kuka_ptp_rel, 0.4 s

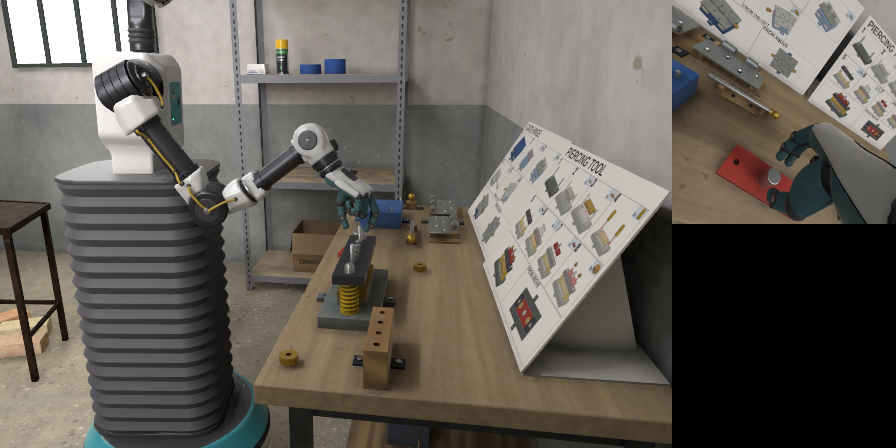R joints 29 -4 100 -15 -91 13, 555 -236 60, 0 0 -100, 96 -29 0, 36, tips 15 21 124, 24 72 125, 7 72 125, -10 40 66, -21 39 59. Torso joints 333. Base. Camera 534 -1414 411, -2 96 -28, 100 2 -1

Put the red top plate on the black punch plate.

PTP_REL {A1 -1.57, A2 0.23, A3 -1.15, A4 0.23, A5 2.65, A6 0.60}
